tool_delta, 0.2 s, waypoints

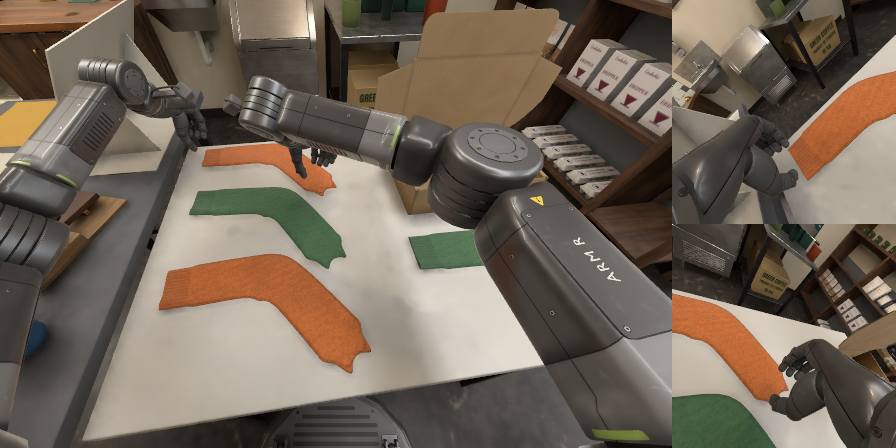R -60 385 478, 2 100 4, 49 -4 87, 37, tips 15 21 124, 21 73 126, 4 73 125, -12 74 122, -28 76 109. L -357 383 578, 0 100 4, -6 4 -100, 36, tips 15 -22 124, 21 -73 125, 4 -74 125, -12 -74 122, -28 -76 109. Base. Head 0 43. Camera 423, 0 78 62, 100 0 0

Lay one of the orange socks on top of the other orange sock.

R502499504500500500501t500500500i500500500m500500500r500500500l500500500 L497498507500500500502t500501500i500500500m500499500r500500500l500500500 B500500500
